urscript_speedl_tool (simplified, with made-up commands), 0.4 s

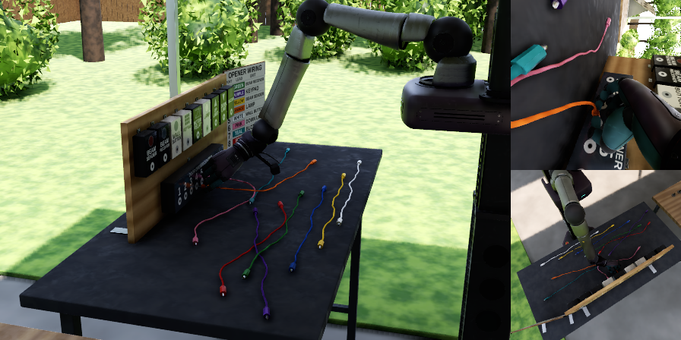R -143 603 1704, -73 65 19, -25 0 -97, 1, tips 16 35 106, 20 57 108, 7 45 62, -10 44 55, -22 42 50. Base. Camera 645, 0 31 95, 100 0 0

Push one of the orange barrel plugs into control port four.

speedl(in_tool([-0.012, 0.001, 0.015, 0.00, 0.00, 0.00]), a=5)
rq_move(255)
set_thumb([0.000, 0.000, 0.000])
set_index([0.000, 0.000, 0.000])
set_middle([0.000, 0.000, 0.000])
set_ring([0.000, 0.000, 0.000])
set_little([0.000, 0.000, 0.000])
set_base([0.000, 0.000, 0.000])
